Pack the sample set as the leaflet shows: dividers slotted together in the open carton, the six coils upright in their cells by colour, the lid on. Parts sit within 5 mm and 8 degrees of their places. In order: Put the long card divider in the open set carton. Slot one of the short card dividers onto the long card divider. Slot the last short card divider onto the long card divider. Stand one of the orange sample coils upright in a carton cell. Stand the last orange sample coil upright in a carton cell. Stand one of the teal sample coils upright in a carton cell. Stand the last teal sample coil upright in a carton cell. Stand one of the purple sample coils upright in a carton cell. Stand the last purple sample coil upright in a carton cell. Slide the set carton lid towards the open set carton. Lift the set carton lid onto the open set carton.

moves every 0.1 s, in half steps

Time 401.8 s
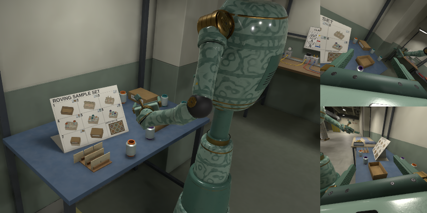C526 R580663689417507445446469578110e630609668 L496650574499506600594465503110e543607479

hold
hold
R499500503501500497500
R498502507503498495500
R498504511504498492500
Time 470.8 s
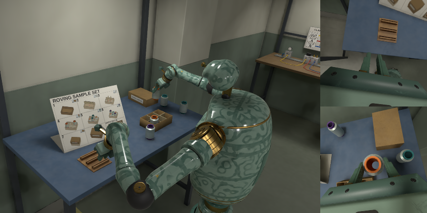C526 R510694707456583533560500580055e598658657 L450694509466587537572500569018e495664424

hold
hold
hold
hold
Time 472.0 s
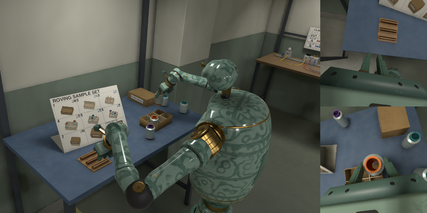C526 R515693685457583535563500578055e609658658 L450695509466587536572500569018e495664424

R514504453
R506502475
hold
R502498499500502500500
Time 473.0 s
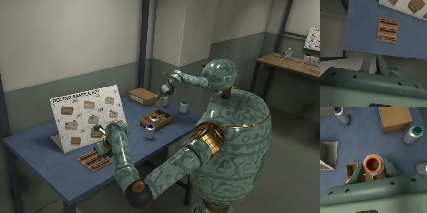C526 R516695681458584535564500577055e612658658 L450695509466587536572500569018e495664424

R500562500
R502570499
R502572499
R502568499
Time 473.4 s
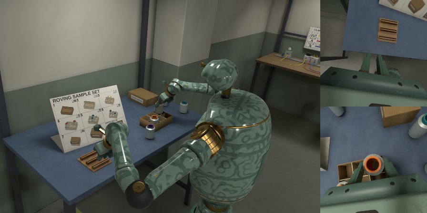C526 R516710681458584535564500577055e612663656 L450695509466587536572500569018e495664424

R502558499
R500542500500500500510
R499520498500498500507
R502506499
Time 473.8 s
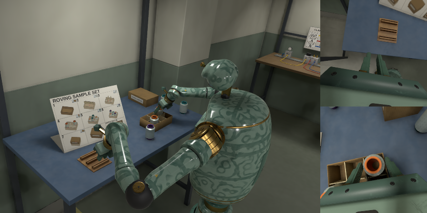C526 R516719681457584535563500578062e612666655 L450694509466587536572500569018e495664424

R502504499500500500500
hold
hold
hold
hold
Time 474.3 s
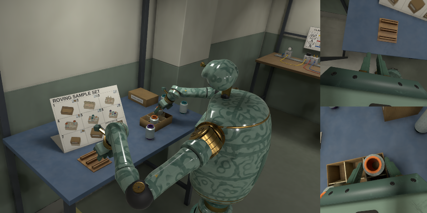C526 R516719681457583535563499578062e612666655 L450695509466587536572500569018e495664424

R502482499
R503460501
R503432508
R508422518498502501518
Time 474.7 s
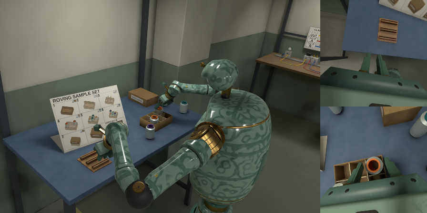C526 R517710682457583535563500577062e612663656 L450695509466587536572500569018e495664424

R519440550500506500500
R527470580500508500500
R533488597500508500500
R535498598501508502500
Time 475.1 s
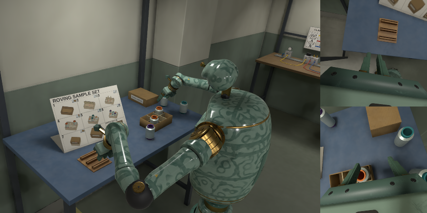C526 R523704699459584537567500574080e614659657 L450695509466587536572500569018e495664424

R535500598501510502500
R535504598500510500500
R532506595502510499500
R530508589503508501500
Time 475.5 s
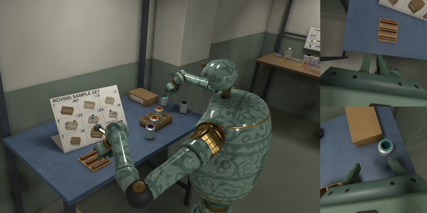C526 R530705720462583540572500569080e612659657 L450695509466587536572500569018e495664424

R526506569503508501500
R519504549
R508502525
R503500508
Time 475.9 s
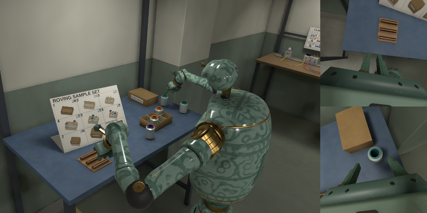C526 R533706728462583541574500567080e608660657 L450695509466587536572500569018e495664424

hold
hold
hold
R494516513500502500500
R489532525
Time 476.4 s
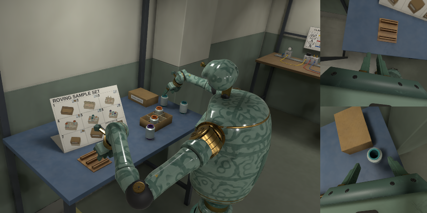C526 R532708730463583542575500567080e606661657 L450694509466587536572500569018e495664424

R481546530
R479550530
R479546524
R483536518
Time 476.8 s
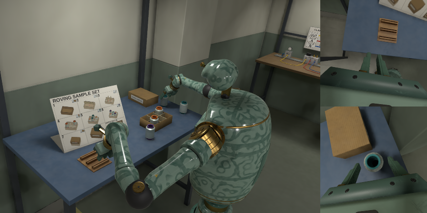C526 R528718736463583541575500567080e592664655 L450695509466587536572500569018e495664424

R491522510
hold
hold
R502500499500502500466
